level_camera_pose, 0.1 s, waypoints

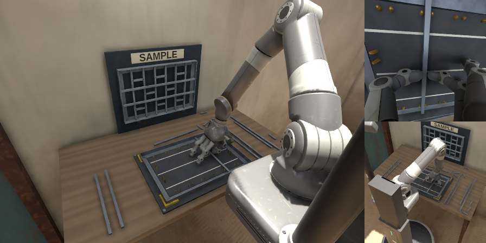R 166 665 757, -15 98 -9, -86 -17 -48, 12, tips 0 -20 156, 30 96 176, 0 16 160, -30 95 176. Base. Camera 680, 2 53 85, 100 -3 0
R542666439485598491414483452012t500500500i500500500m500500500r500500500 B500500500

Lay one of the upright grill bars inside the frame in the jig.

R541664439485598491414483452018t500495502i500513493m500503500r500513493
